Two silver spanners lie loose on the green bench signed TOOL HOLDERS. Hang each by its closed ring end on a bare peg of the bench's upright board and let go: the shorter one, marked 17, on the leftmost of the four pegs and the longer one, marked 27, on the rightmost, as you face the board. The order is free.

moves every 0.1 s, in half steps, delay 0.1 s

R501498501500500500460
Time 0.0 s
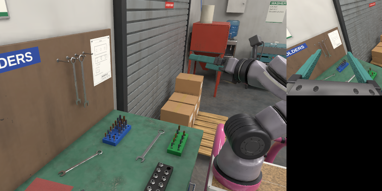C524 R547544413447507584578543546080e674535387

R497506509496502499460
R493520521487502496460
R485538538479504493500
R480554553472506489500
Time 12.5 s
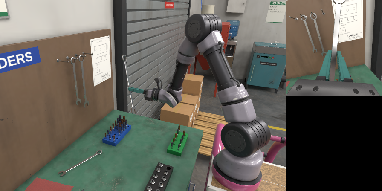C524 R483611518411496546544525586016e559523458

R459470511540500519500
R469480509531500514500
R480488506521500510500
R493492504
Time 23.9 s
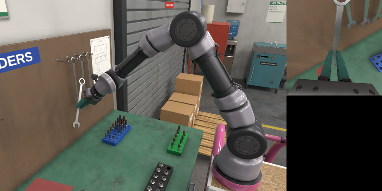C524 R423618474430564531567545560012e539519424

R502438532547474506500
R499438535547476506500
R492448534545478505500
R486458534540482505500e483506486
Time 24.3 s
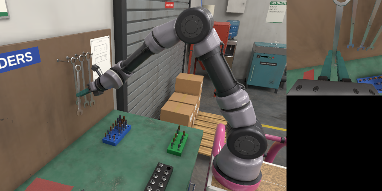C524 R423605481421549536551521584012e543516422

R485472524528488502500e477510483
R486484512518494501500e480510489
R493490507509498503500e489506497
R500494503503498503500
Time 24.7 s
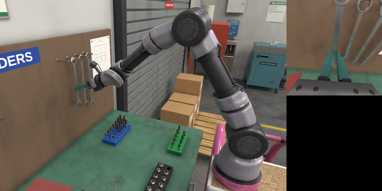C524 R419599487417540538542501591012e540517420

hold
R503498500
hold
hold
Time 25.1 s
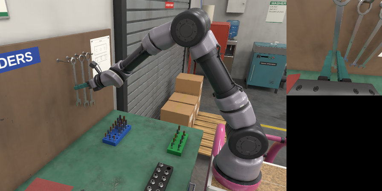C524 R419599487416538538541500591012e539518420

R492496506
R479494513
R472496515e472518498
R471498516e469520498
R468500513e472522509
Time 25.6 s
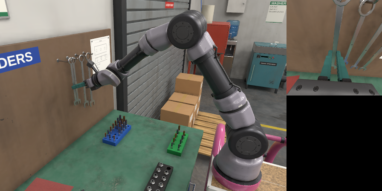C524 R414598489416539538541500591012e536520420

R469500517e476520516
R472504515e476520513
R479506513e479520510
R487510507e483514506
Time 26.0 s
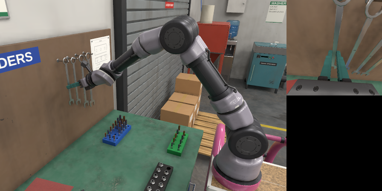C524 R407600492416539538541500591012e531524423

R497508503e489510503
R501504501e493506502
Re497502500
hold
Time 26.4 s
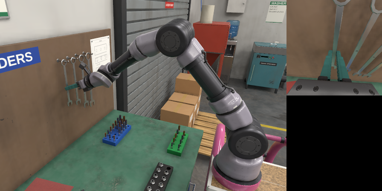C524 R405602493416538538541500591012e528526424

hold
R503496500500500500524
hold
hold
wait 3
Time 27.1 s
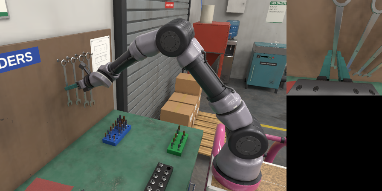C524 R405602493416539538541500591030e528526424

R511498497
R522498491
R541498484
R555496475
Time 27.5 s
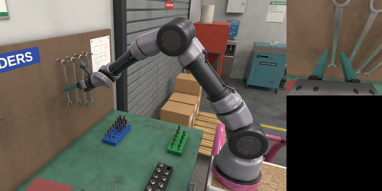C524 R407602492416539538541500591036e529525423

R570496471e539466477
R580498466e549464475
R581498468e549466475
R573498468e545470479
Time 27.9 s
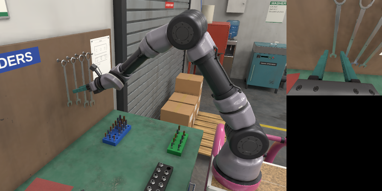C524 R421602486416538538541500591036e538518417

R558498475e537478485
R541496484e527484490
R525498491e514492494
Re506496497
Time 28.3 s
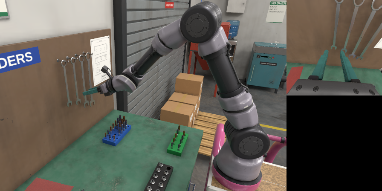C524 R433602480416538538541500591036e546513413

R504498499
hold
hold
hold
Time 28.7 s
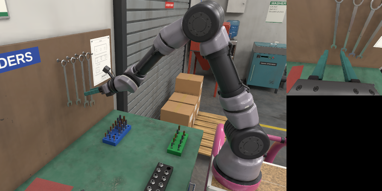C524 R435602480416539538541500591036e547512413

hold
hold
hold
hold
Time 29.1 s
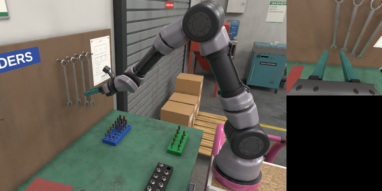C524 R435602480416539538541500591036e547512413

hold
hold
hold
hold
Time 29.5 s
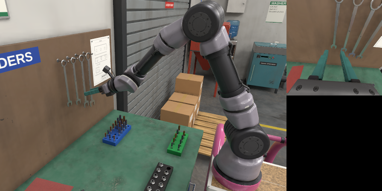C524 R435602480416539538541500591036e547512413

done
